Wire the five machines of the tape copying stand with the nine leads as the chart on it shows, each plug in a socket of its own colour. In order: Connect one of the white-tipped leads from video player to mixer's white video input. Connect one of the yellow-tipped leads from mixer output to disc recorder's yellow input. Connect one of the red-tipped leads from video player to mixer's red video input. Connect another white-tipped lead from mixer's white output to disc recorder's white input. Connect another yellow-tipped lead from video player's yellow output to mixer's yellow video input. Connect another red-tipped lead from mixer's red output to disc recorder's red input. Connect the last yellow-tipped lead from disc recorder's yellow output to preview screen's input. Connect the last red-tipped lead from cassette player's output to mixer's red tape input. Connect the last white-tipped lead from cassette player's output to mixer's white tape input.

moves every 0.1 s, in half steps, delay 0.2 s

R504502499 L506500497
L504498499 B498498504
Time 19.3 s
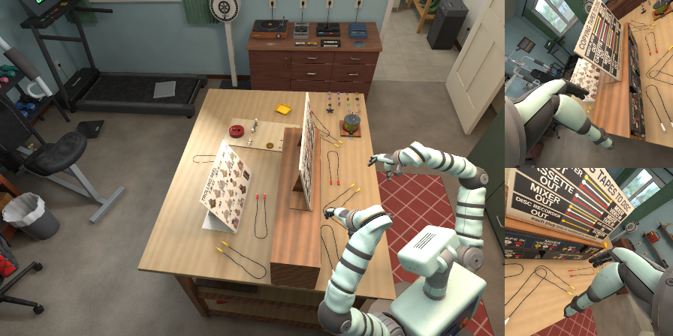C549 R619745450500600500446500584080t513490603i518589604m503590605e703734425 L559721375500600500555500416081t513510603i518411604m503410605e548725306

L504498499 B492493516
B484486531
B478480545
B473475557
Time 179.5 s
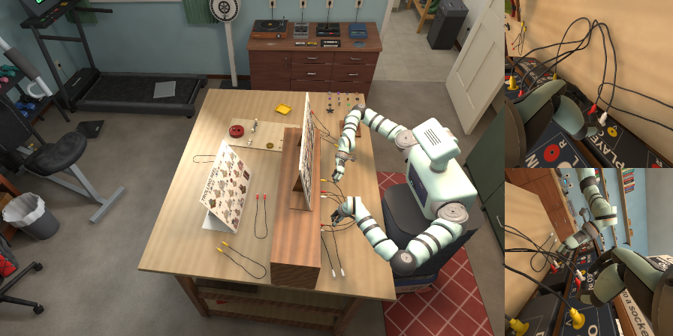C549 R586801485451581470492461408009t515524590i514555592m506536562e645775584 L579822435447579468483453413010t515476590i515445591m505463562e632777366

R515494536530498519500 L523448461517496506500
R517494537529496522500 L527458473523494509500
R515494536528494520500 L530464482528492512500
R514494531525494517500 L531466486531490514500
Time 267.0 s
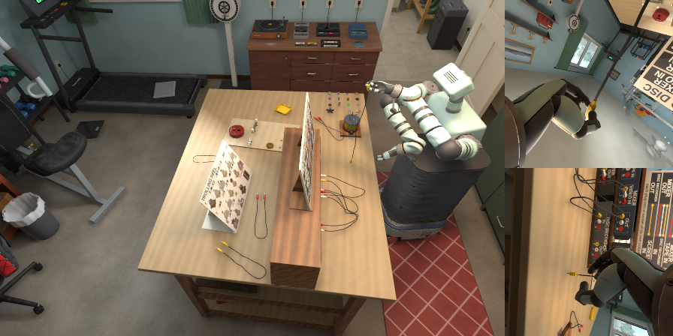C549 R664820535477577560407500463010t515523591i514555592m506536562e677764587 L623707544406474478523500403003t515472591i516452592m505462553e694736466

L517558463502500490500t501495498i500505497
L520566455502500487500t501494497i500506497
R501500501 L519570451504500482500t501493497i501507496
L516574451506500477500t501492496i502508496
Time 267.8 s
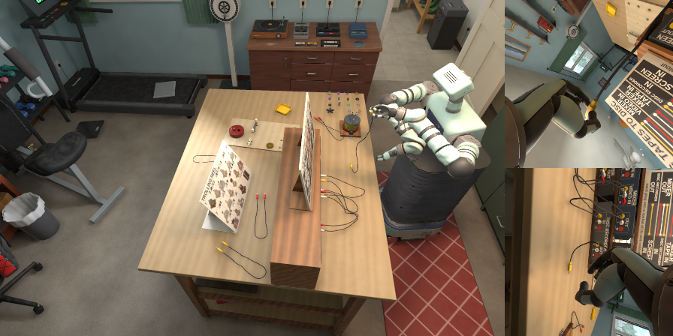C549 R664820535477577559407500463010t515523591i514555592m506536562e677765587 L629734527403495477523500403002t515472590i516452591m505462553e704747448

L515580446507500468500
L515582446506500466500
L512582446506500466500
L512582446507500468500
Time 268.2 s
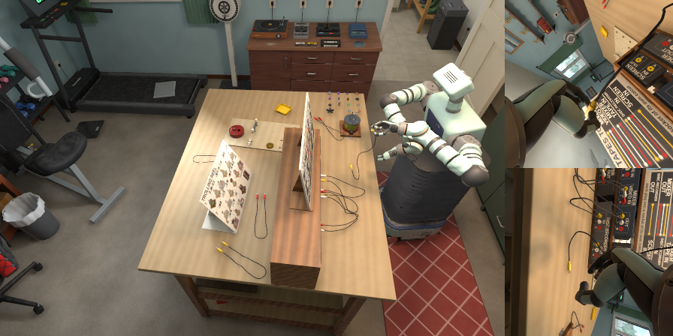C549 R664820535477577559407500463010t515523591i514555592m506536562e677765587 L631753515404520478523501403002t515472590i516452591m505462553e716750440

L513582448507500468500
L513582448507500468500
L512582446506500469500
L512582446506500469500
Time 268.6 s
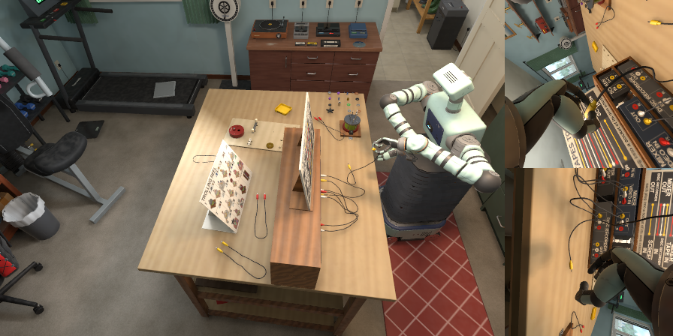C549 R664820535477577559407500463010t515523591i514555592m506536562e677765587 L634772502412544480522500403002t515472590i516452591m505462553e726753435

L512574455506500472500
L510564462506500475500
L509546472503500480500t502492496i501508495
L507528485500500489500t502495498i500505497
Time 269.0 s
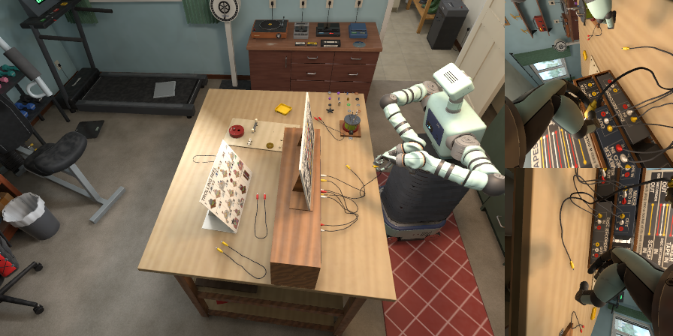C549 R664820535477577559407500463010t515523591i514555592m506536562e677765587 L637790490425564483522501403002t515472590i516452591m505462553e732755432

L504514496500500494500t501496499i499504498
L503504500
hold
Li501504498
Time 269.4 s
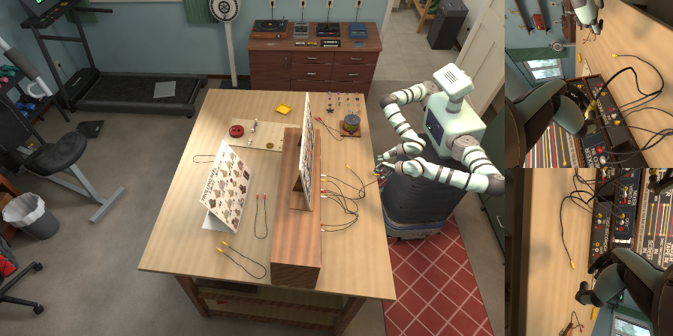C549 R664820535477577559407500463010t515523591i514555592m506536562e677765587 L638797486431571485522500402002t515472590i516452591m505462553e733756432

L501500504
hold
hold
hold
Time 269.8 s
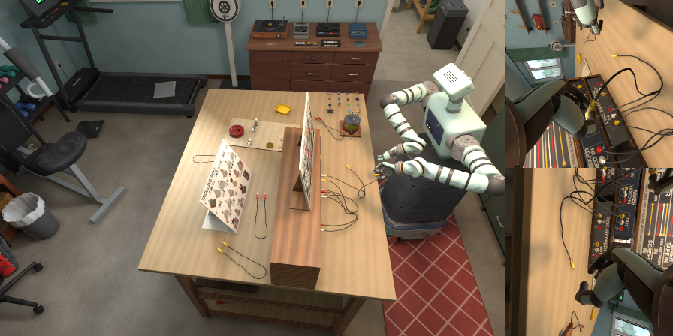C549 R664820535477577559407500463010t515523591i514555592m506536562e677765587 L638797486432571485522500402003t515472591i515452592m505462553e733756432

hold
R503502503 L503500506
R503502506 L501500507
L501500507
R501500504
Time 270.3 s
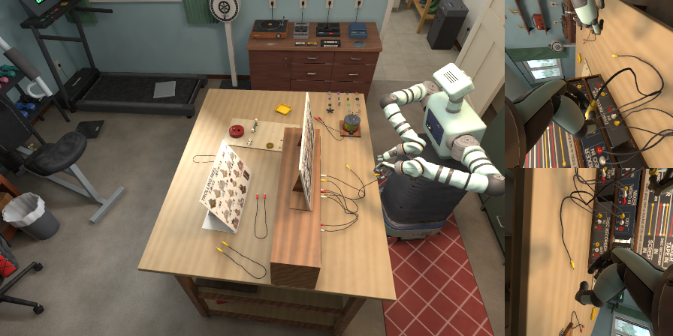C549 R664820535477577559407500463010t515523591i514555592m506536562e677765587 L638797486432571485522500403003t515472591i516452592m505462553e733756432

hold
hold
R500498508501496501500
R498496518501490501500
R494490534500484500500
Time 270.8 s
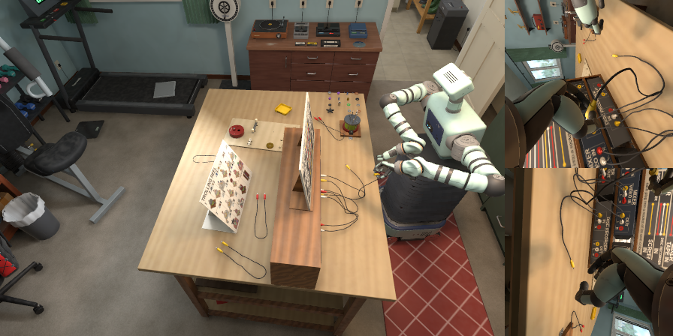C549 R664820536477577559407500463010t515523591i514555592m506536562e677764588 L638797486432571485522500402003t515472591i516452592m505462553e733756432

R490486547503478500500
R487482558503472500500e472520586
R485480562501468501500
R484480566503466503500
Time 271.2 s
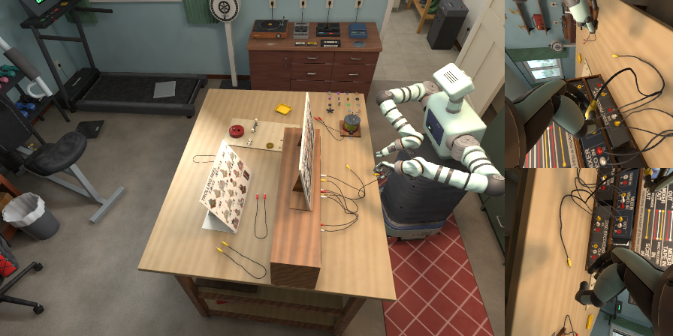C549 R662817542469576556412500452010t515523591i514555592m506536562e673765597 L638797486432571485522500402003t515472591i516452592m505462553e733756432

R484482566504466501500
R485480565503466503500
R485480565503466503500e510548613
R484480566501466501500
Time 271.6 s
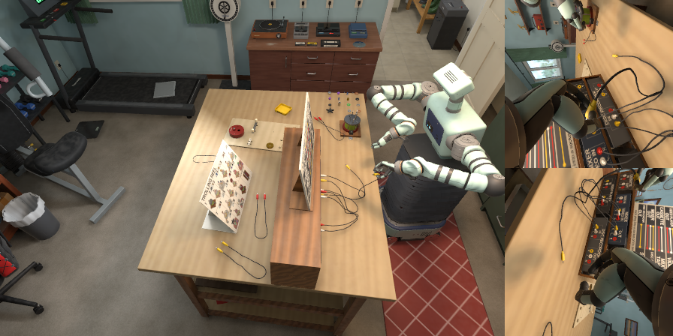C549 R658813556455576547428500431010t515523591i514555592m506536562e669773621 L638797486432571485522500402003t515472591i516452592m505462553e733756432

R484480566501466501500
R484482566503466503500
R484482566503466503500
R484480566501466504500
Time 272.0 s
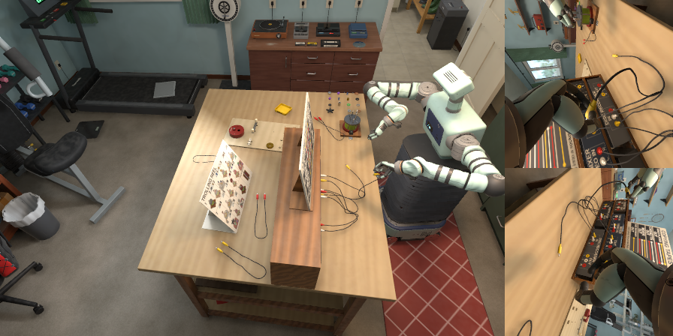C549 R654807570443575534449500414010t515523591i514555592m506536562e674782647 L638797486432571485522500402003t515472591i516452592m505462553e733756432

R484480566501466504500
R484480566500466503500
R484480563500466503500
R485482556500468503500
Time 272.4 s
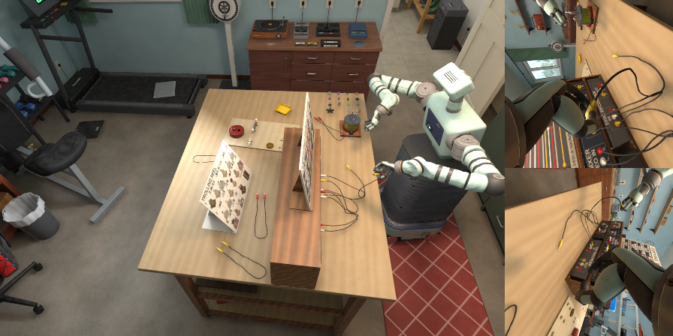C549 R650803584434573519473500404010t515523591i514555592m506536562e688783670 L638797487432571485522500402003t515472591i516452592m505462553e733756432

R488484548500472503500
R490488535500480503500
R494494523501490501500
R498500510500496500500
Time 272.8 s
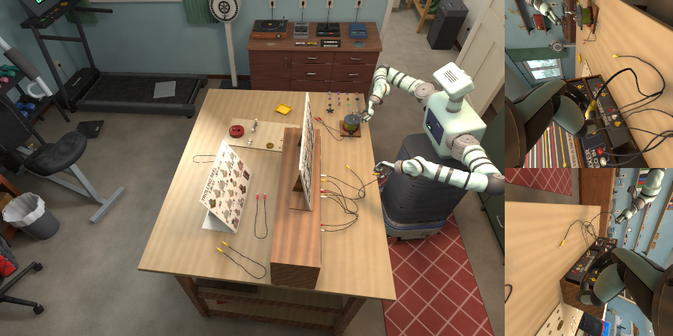C549 R646798596430571502497500400010t515523591i514555592m506536562e704778684 L638797487432571485522500402003t515472591i516452592m505462553e733756432

hold
hold
hold
hold
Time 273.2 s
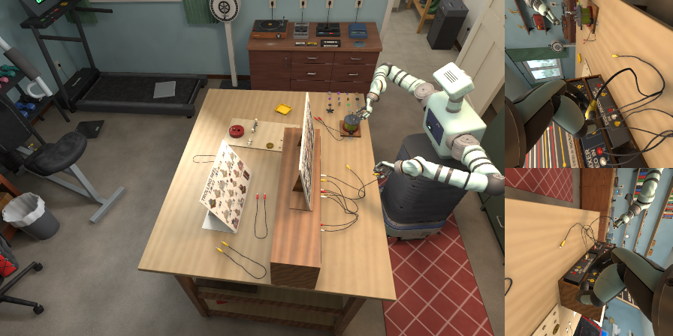C549 R645797599430571498502500400010t515523591i514555592m506536562e707777686 L638797487432571485522500402003t515472591i516452592m505462553e733756432

hold
R504502499
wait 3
B498504496
B494515483
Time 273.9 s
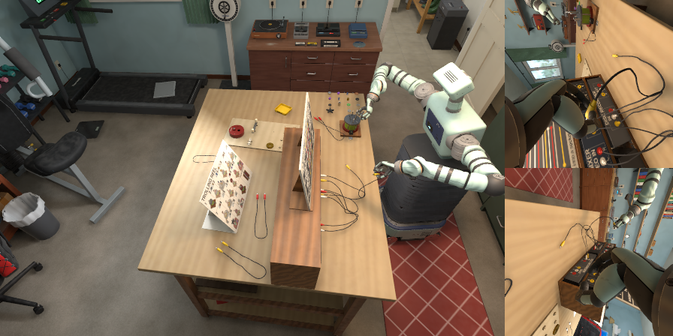C549 R645797598430571498502500400010t515523591i514555592m506536562e707777686 L638797487432571485522500402003t515472591i516452592m505462553e733756432

B489529467
B485540456
B484543453
R501500493 B485539458
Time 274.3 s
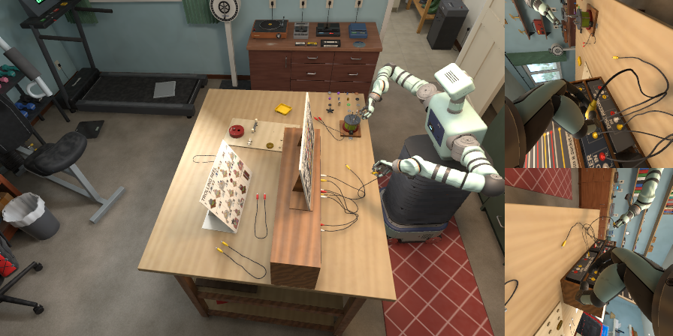C549 R650798600430571502497499400010t515523591i514555592m506536562e717777683 L636797489431571488517499401003t515472591i516452592m505462553e729756428

B489528469
B495513485
hold
hold
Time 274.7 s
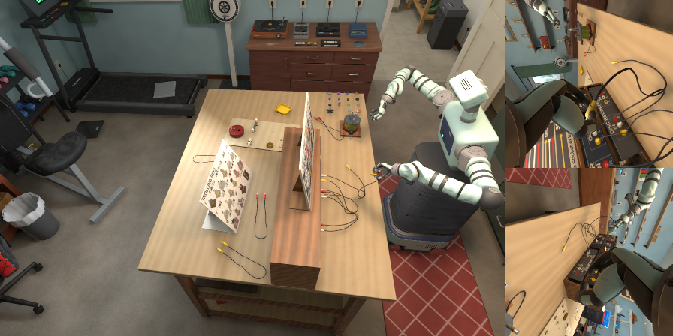C549 R662797595430571511484501401010t515523591i514555592m506536562e738777672 L635797486430571497505501400003t515472591i516452592m505462553e718756418

hold
hold
hold
hold
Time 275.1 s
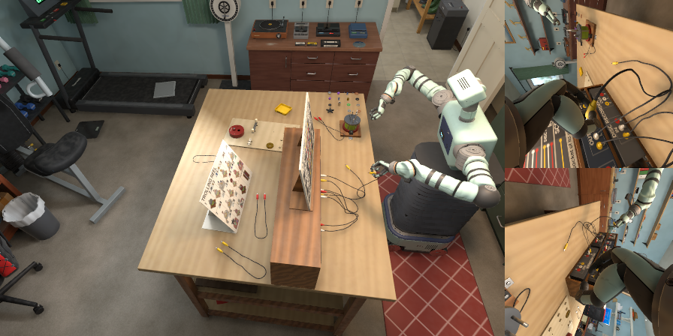C549 R662798598431571511484500401010t515523591i514555592m506536562e739777672 L634797489430571497504500400003t515472591i516452592m505462553e718756417

hold
hold
hold
hold
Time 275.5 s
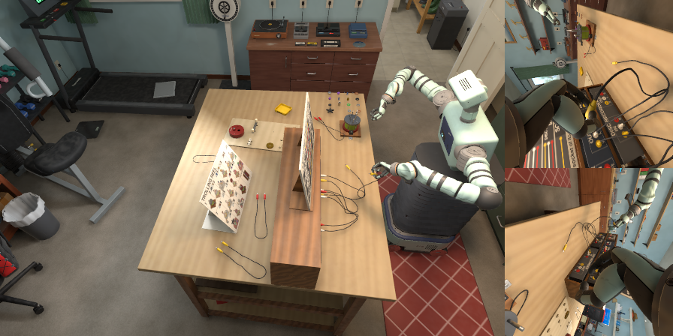C549 R662797596430571511484500401010t515523591i514555592m506536562e739777671 L634797488430571497504500400003t515472591i516452592m505462553e718756417

R497506491500504500500
R490512482500510497500
R481522469499516496500
R471528456499524496500
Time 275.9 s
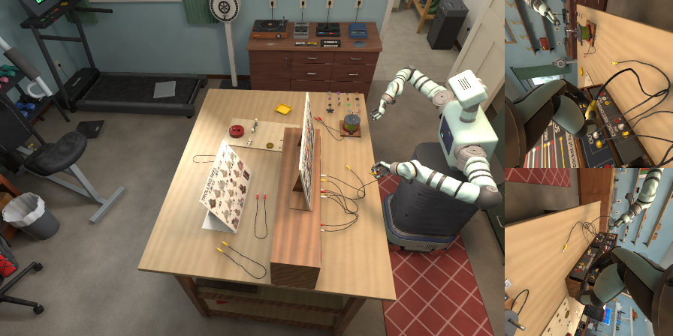C549 R662798596431571512483500402010t515523591i514555592m506536562e738778671 L635797488430571497504500400003t515472591i516452592m505462553e718756417

R464534446499530496500
R460538439499534496500
R460538436497536497500
R460538436497536497500
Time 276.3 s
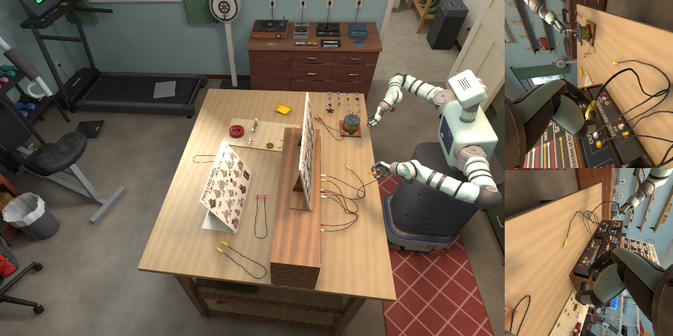C549 R655804587437574523466500406010t515523591i514555592m506536562e722784663 L634797488430571497504500400003t515472591i516452592m505462553e718756417

R458538437497534497500
R458538437497534497500 Lt499495498
R461540437496534496500
R460540439496534496500
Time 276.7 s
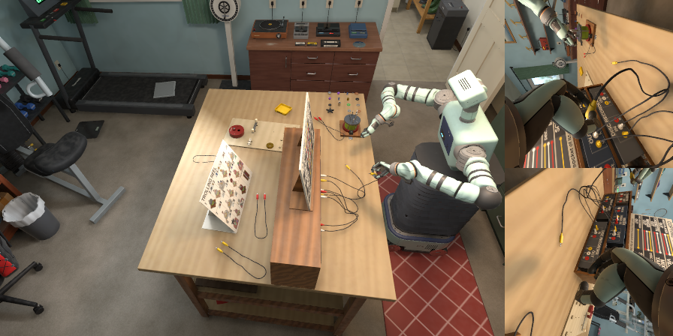C549 R645812574448577537442500419010t515523591i514555592m506536562e704790645 L634797488430571497504500400003t515472591i516452592m505462553e718756417

R458540437496536499500
R460540439496534499500
R464542443496532499500
R467546449496528499500
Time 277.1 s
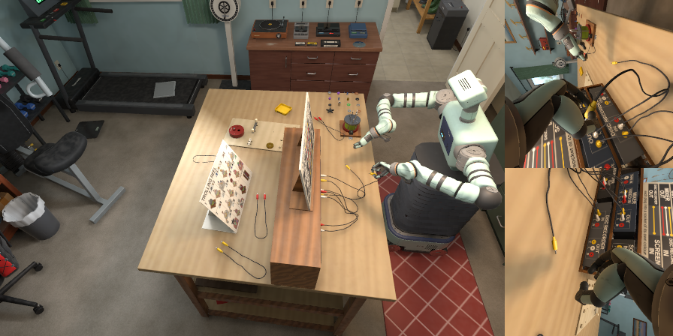C549 R636821560462579548422501437010t515523591i514555592m506536562e694795624 L634797488430571497504500400003t514472591i516452592m505462553e718756417

R475550463494522500500
R485554476496514501500
R494556489499506501500
R499552499
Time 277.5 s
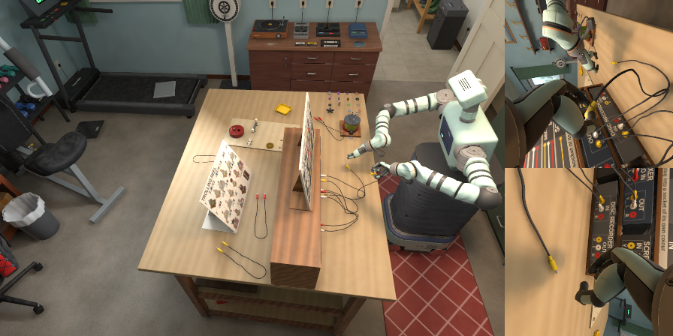C549 R628831549475581552410501456010t515523591i514555592m506536562e691798605 L634797488430571497504500400003t514472591i516452592m505462553e718756417

R501538501
R503524503
R504512501
hold
